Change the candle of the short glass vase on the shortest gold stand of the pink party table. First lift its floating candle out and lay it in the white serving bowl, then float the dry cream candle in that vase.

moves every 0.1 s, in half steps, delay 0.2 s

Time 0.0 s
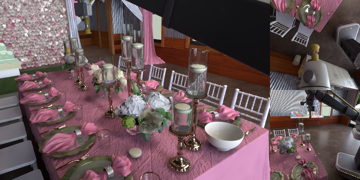C520 R460510420500600500598500481040e475470402

hold
R510504503
R522510507
R546522515
R569532524
R588542531
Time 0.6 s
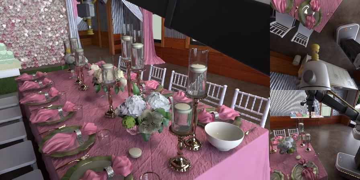C520 R462511421500600500598500481040e476471402

R601546535
R605548536
R605546536
R608548537
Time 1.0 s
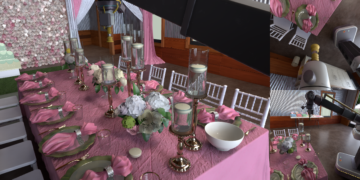C520 R479519427500600500598500481040e490477407

R608550537
R605550536
R605550536
R603552536
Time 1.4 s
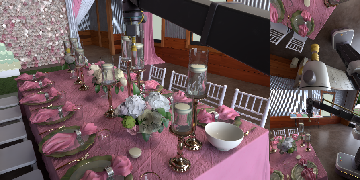C520 R499529434500600500598500481040e508486412

R603554536
R601554535
R600558533
R600564533
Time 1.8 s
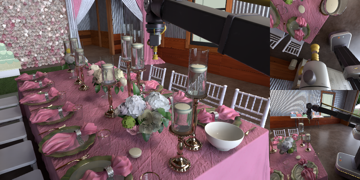C520 R518538441500600500598500481040e526494418

R598566534
R588568529
R576570525
R556566518
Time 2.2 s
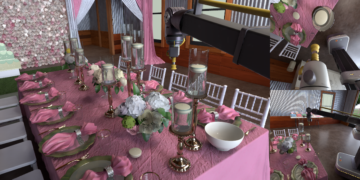C520 R537551448500600500598500481040e543505424

R532552512
R513532506
R503514501
R500502500
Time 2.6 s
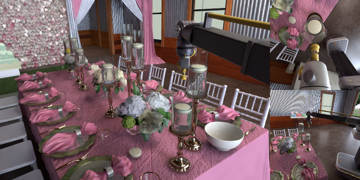C520 R546562451500600500598500481040e553516427

hold
hold
R500514500500500500460
R501530502
R500554506
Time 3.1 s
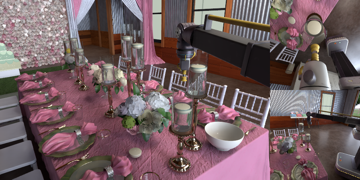C520 R546563451500600500598500481040e553517427

R502572510
R502584510
R500586506
R501580502
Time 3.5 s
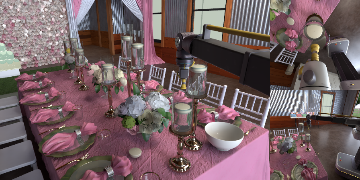C520 R547574452500600500598500481000e553525428

R500572500
R500554500
R500540500
R500526500
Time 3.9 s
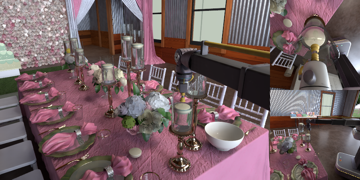C520 R547588453500600500598500481000e553539429

R500518500
R500510500
hold
hold
